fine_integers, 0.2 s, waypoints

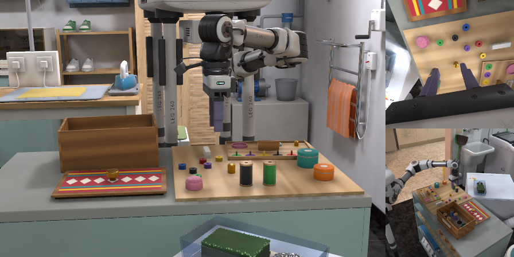R 775 -188 139, 0 -1 -100, -99 12 0, 47. Base. Camera 1835 -526 390, -94 25 -23, 26 97 -2
77493,-18783,13885,20744,-23513,56,4686,0,0,0

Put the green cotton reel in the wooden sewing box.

81302,-14943,13085,20737,-23510,55,4686,-4,4,-1
